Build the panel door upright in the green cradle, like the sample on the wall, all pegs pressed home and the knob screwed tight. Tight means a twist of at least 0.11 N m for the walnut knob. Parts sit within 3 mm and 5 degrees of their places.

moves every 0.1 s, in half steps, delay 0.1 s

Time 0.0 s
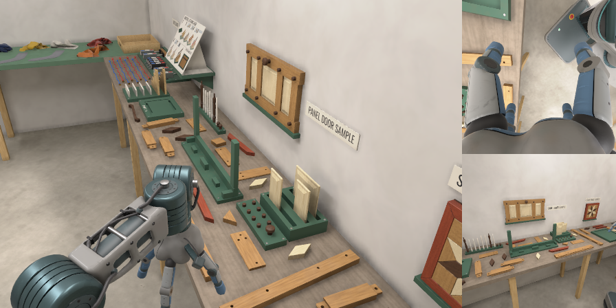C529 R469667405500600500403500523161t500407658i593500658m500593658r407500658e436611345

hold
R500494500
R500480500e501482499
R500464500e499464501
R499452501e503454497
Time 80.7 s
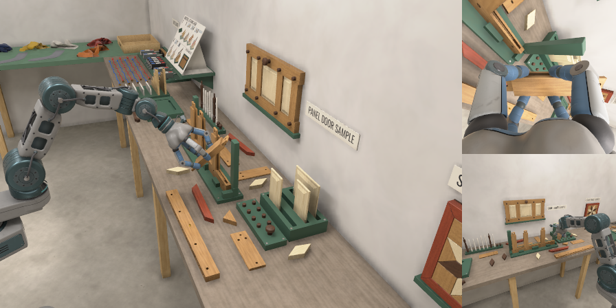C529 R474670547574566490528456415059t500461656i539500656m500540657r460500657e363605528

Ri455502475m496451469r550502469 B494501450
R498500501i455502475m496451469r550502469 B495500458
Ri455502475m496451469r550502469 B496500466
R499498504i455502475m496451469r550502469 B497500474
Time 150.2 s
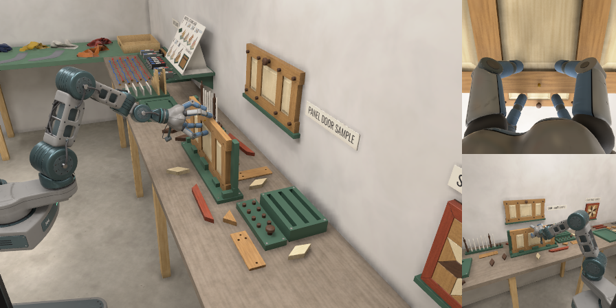C529 R468662614590526536490432573085t500448657i552500657m500552657r449500657e369603553

R462488486
R472492490
R486496496
R498498498
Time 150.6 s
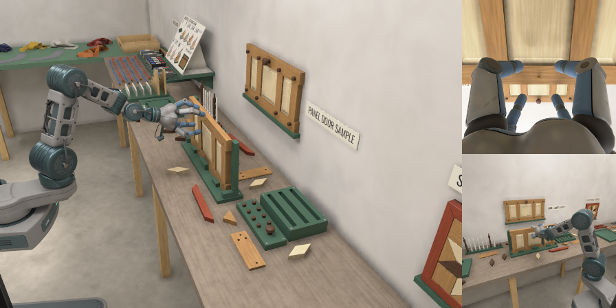C529 R461660611590525536490432572085t500448657i552500657m500552657r449500657e364600549

hold
hold
R498506484498500502500t500512500i488500500m500488500r511500500
R498512466496502506500
R505520444494504510500t500512500i488500500m500488500r511500500
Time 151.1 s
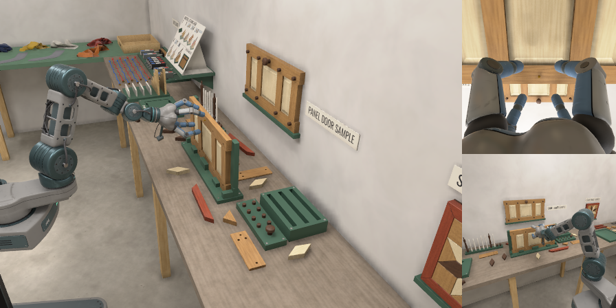C529 R461660610589526536490432573082t500450657i551500657m500550658r450500657e364600548

R513530430492504512500t500512500i488500500m500488500r511500500
R525540418490506514500t500511500i488500500m500488500r511500500
R535546408488506516500t500510500i488500500m500488500r511500500
R539548402486506518500t500505500i495500500m500495500r504500500
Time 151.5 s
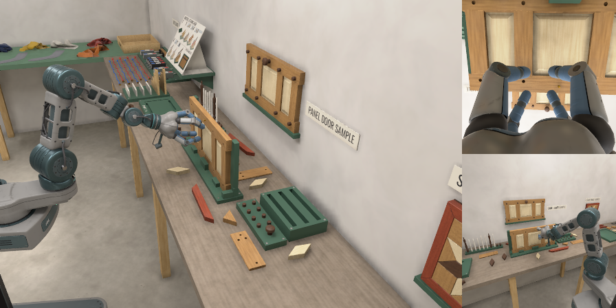C529 R464667596588536531499436577050t500467657i535500658m500535658r464500657e365598541

R539546398486504518500t500503500i496500500m500496500r504500500
R539544400486502518500t500503499i495500498m500495498r504500499
R539542398486502518500t500509496i485500494m500484494r515500495
R541538398488500516500t500502499i496500498m500496498r503500499
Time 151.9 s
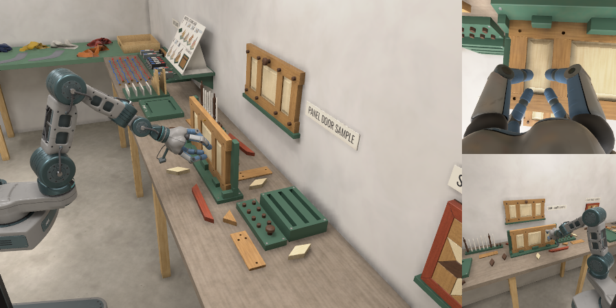C529 R472677574584549524509445583037t500472657i528500657m500528657r471500657e371599530

R545536398492500516500t500507498i489500496m500489496r510500496
R559530405498498512500t500495503i507500504m500508504r494500503
R573526413504498510500i507500503m500507503
R587524427510498506500
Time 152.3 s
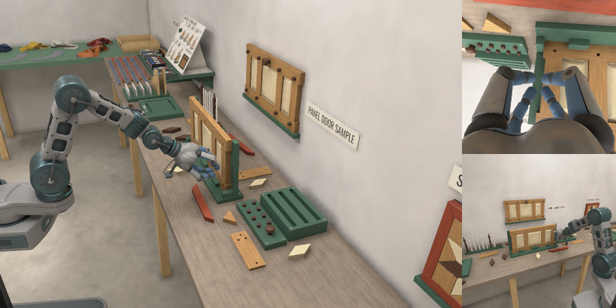C529 R482685553578560520514452586022t500478655i519500654m500519654r479500654e380601519

R595526443514498500500
R590534465514496498500
R578540483512494496500
R554544499508496496500
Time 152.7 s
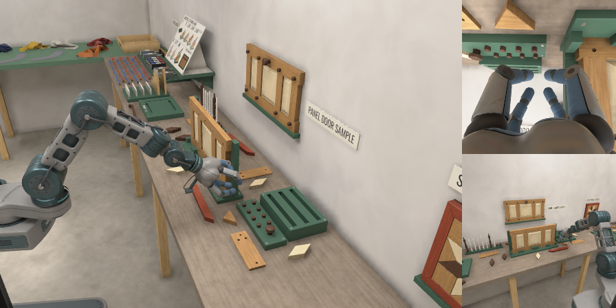C529 R502692540576560527514445583035t500473658i527500657m500527657r473500657e395610510

R532548504
R518544510
R512538508
R506520502
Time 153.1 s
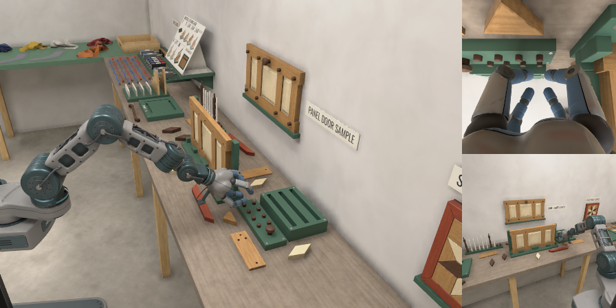C529 R510702540576558530512442581035t500473658i527500657m500527657r473500657e405620509

R502506500
hold
hold
hold
